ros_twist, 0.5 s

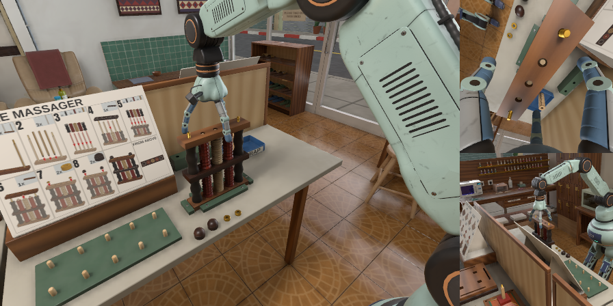R 563 0 1066, 0 -1 -100, 100 -1 0, 142, tips 0 -79 148, 69 40 147, -69 40 147. Base. Camera 31 322 1360, 69 -50 -53, -59 -80 -2

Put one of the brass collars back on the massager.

twist: {linear: {x: 0.000, y: 0.000, z: 0.034}, angular: {x: 0.00, y: 0.00, z: 0.00}}
gripper: {position: 0.142}
thumb: {thumb_x: 0.000, thumb_y: 0.003, thumb_z: 0.000}
index: {index_x: -0.001, index_y: -0.001, index_z: 0.000}
middle: {middle_x: 0.002, middle_y: -0.002, middle_z: 0.000}
cmd_vel: {linear: {x: 0.000, y: 0.000}, angular: {z: 0.000}}
